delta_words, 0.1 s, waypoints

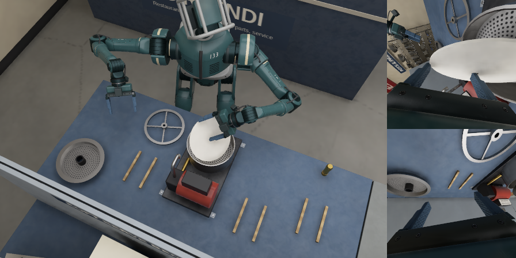R -385 1303 823, 6 74 -67, 100 1 9, 104. L 5 1300 711, -87 49 -5, 44 73 -52, 96. Base. Camera 1509, -4 88 48, 100 4 0

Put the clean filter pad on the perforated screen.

R right 0 L down 35 tipnear 4 tipright 3 close 16 B500500500
